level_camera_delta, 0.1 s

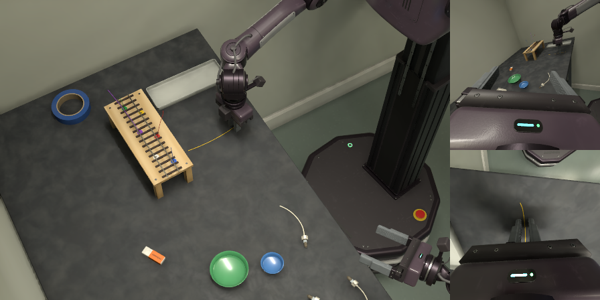R -17 1742 1165, 0 100 0, 64 0 -77, 14. L 303 1539 692, -87 7 48, 47 41 78, 110. Base. Camera 2604, -2 85 53, 100 3 0

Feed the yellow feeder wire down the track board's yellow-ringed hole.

R500501501500500500486 L500500500 B500500500
